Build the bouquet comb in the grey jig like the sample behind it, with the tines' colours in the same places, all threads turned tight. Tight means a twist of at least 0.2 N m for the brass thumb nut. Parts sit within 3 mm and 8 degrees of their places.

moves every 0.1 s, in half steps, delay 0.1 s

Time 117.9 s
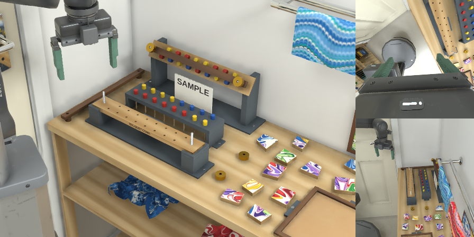C535 R452666533500600500589500545110e423571453

hold
R507500509500508500500
R521502525500520500500
R536504546500534500500
R550506566500548500500
R557508575500556500500
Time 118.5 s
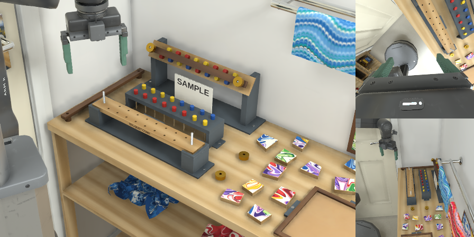C535 R458667540500600500596500527110e425573459

R559508577500558500500
R560506578501558498500
R561506576501556498500
R559508576503556499500
R559508576503558499500
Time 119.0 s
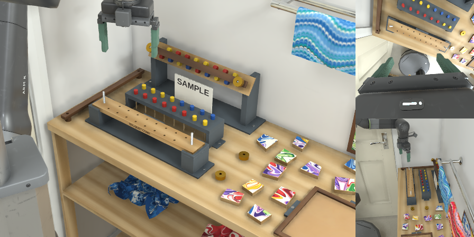C535 R475669562500600499596500474110e434581481

R550506566500550500500
R539504549500538500500
R525500531503524499500
R513498516503514499500
R506498507500508500500
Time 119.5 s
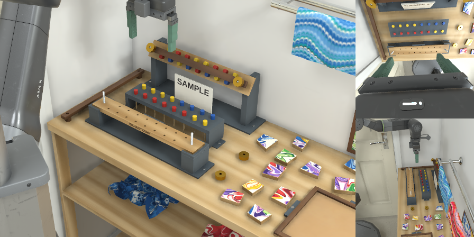C535 R486671576500600500581500441110e441592496

hold
hold
hold
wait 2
R499496497
R498496495
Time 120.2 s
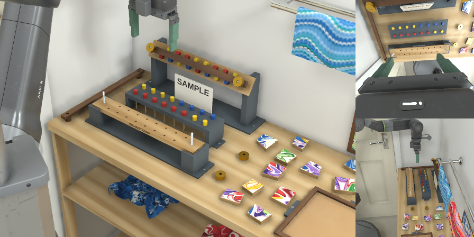C535 R486671577500600499579500439110e442593498

hold
R499498497
hold
R499498497500500500460
R507502494503500499460
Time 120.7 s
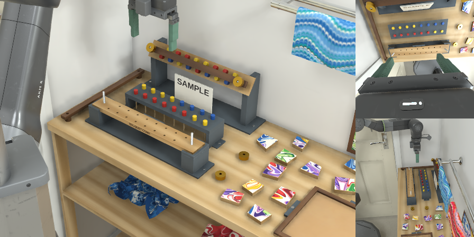C535 R486671576500600499579500439110e442593498

R521510489503500499460
R542526479500500500460
R560544471500500500460
R569554468500500500460
R569556468500500500460
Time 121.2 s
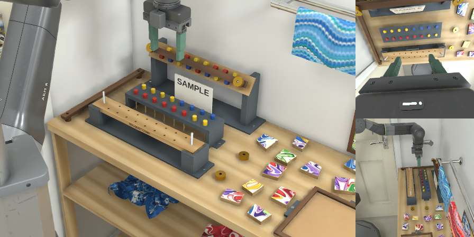C535 R497678572500600500579500439059e446594497

R565562469500500500470
R560566471
R555574473
R547578477
R539584481
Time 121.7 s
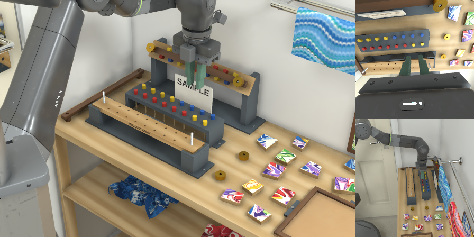C535 R514697565499600500579500439019e457600500

R529588485
R516578491
R506560496
R501544498
R499536497
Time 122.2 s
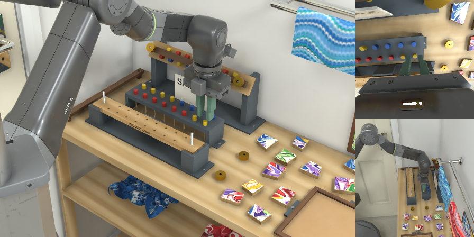C535 R519717562500600500579500439019e464609505

R499522497
hold
hold
R499498497500500500481
hold
hold
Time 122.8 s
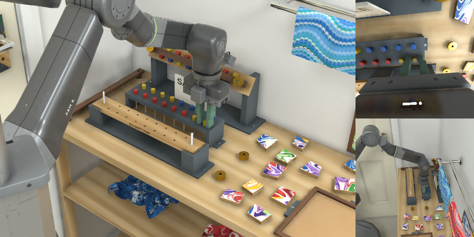C535 R519722562500600500579500439019e465611507

hold
hold
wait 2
R498484499
R498462499
R500438500
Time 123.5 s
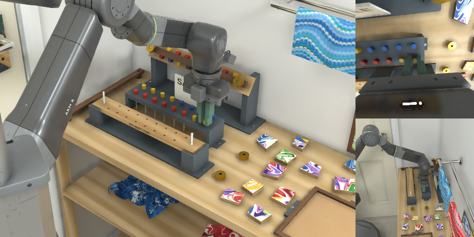C535 R519719562500600500579500439010e465610507

R501420498
R498428495
R493450491
R483472477
R469482458
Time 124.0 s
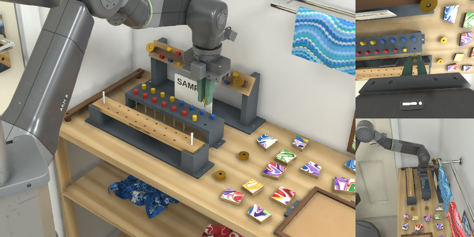C535 R518703561500600500579500439010e462603501

R457488443
R452496435
R459500444
R473504464
R485504482
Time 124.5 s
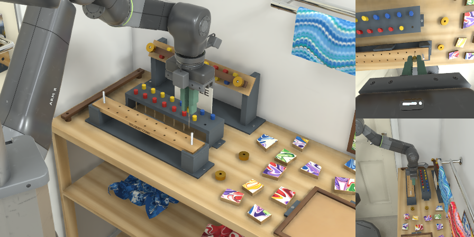C535 R508702547500600500579500439010e455593492

hold
R497498497
hold
hold
R498506499
R499520497
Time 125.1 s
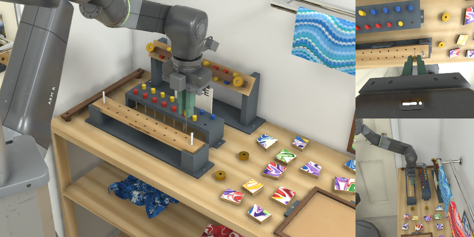C535 R507703546500600500579500439010e454591490

R499534497
R499542497
R498546499
R500548500
R498544499
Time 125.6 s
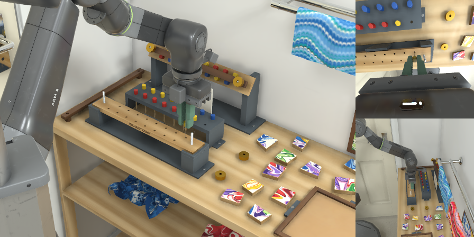C535 R507712546500600500579500439010e456595494

R499536497
R499522497
hold
hold
hold
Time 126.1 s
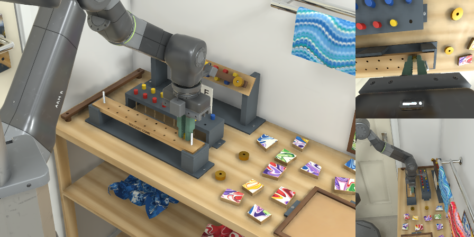C535 R507720546500600500579500439010e458598498

hold
R500500500
hold
hold
R498500499501500498510
R498500499501500498509
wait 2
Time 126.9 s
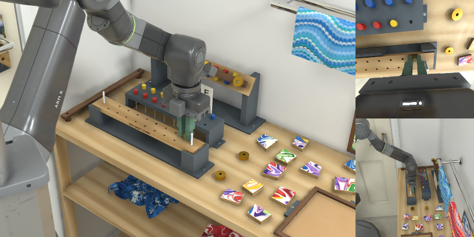C535 R507720546500600500579500439010e458598498

hold
hold
hold
R499488497
R499474497
R506468507
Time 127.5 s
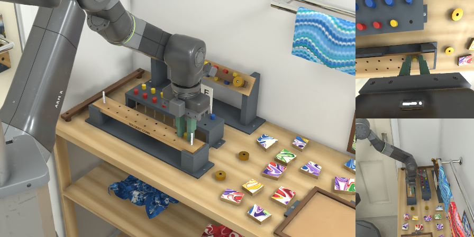C535 R507720546500600500579500439019e458598497

R518476522
R530488539
R541496556
R547498562
R548500565
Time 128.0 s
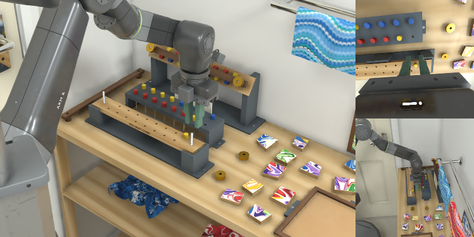C535 R513715554500600500579500439019e460601500

R543502557
R536506547
R525512531
R513518516
R504522506
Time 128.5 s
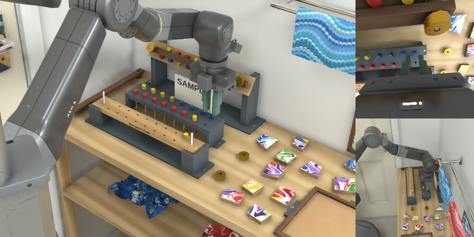C535 R524716568500600500579500439019e467614509

R501524503
R498520499
hold
R499500497
hold
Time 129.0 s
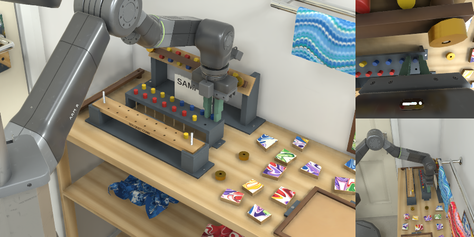C535 R524722569500600500579500439019e468617511

R499498497500500500480
hold
hold
hold
hold
hold
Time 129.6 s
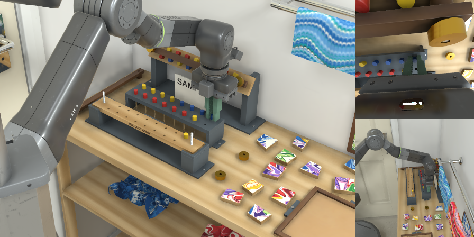C535 R524722569500600500579500439010e468617511

hold
R501484498
R501460498
R499436497
R499420497
R496428494
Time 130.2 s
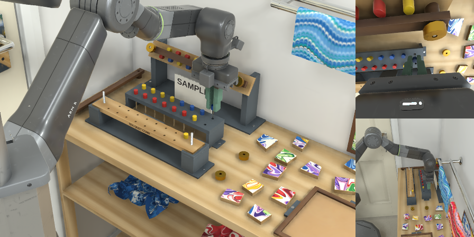C535 R524712569501600500579500439010e467614509

R493450491
R478472475
R457482454
R442490438
R432494430
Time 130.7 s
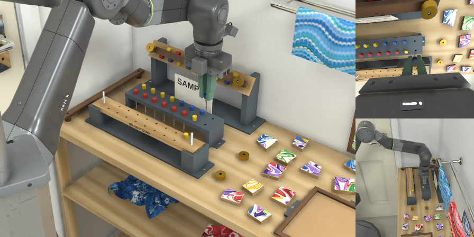C535 R518702562501600500579500439010e462604502

R429498427
R428498424
R442500438
R462502460
R482504480
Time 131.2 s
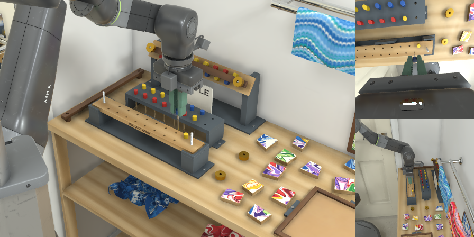C535 R501702545501600500579500439010e451590489

hold
R499500497
hold
hold
R498508499
R498520499
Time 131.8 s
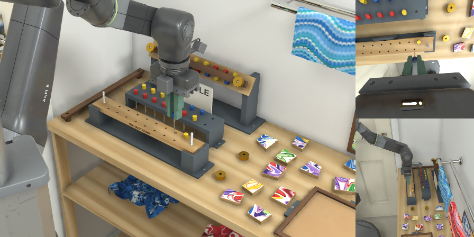C535 R500703543500600500579500439010e450588488

R498532499
R498540499
R498546499
R499550497
R499544497
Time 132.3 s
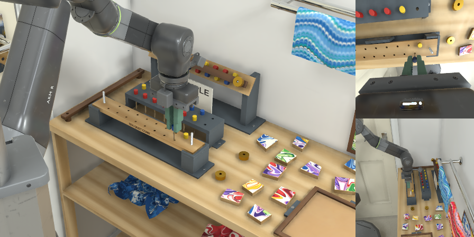C535 R500713543500600500579500439010e452592492

R500534500
R498520499
R499508497
R499500497
hold
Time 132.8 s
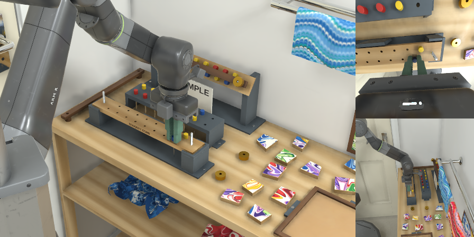C535 R500720543500600500579500439010e454595496

R498498499500500500510
R498498499500500500509
hold
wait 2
R501488498
R501474498
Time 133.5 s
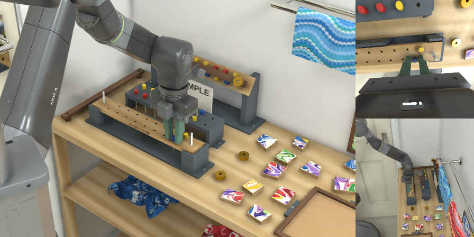C535 R499720543500600500579500439019e454596496

R501470509
R503478527
R509488550
R515494570
R517498581
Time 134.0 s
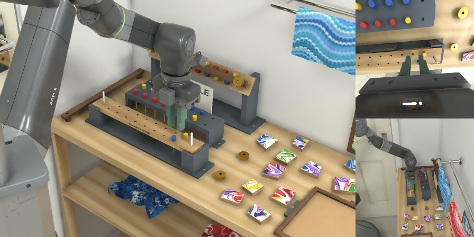C535 R501715551500600500579500439019e454596497

R516500583
R513502573
R512506560
R509512540
R503516520
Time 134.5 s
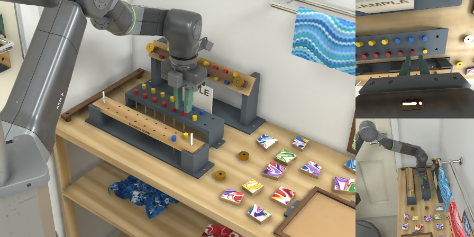C535 R505716571500600499579499439019e456607508

R500520506
R499526502
R500520500
R499508497
hold
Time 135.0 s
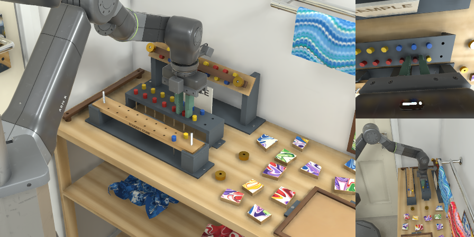C535 R506722573500600500579500439019e458612512

hold
R501498498502500501480
hold
R499498497
hold
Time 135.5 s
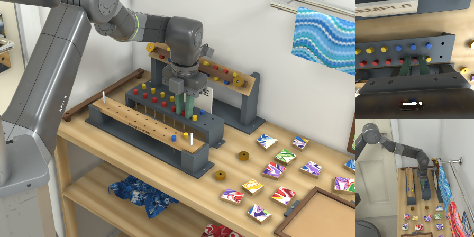C535 R506722573500600500579500439019e458612512

hold
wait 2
R499484497
R501462498
R501436498
R499420497
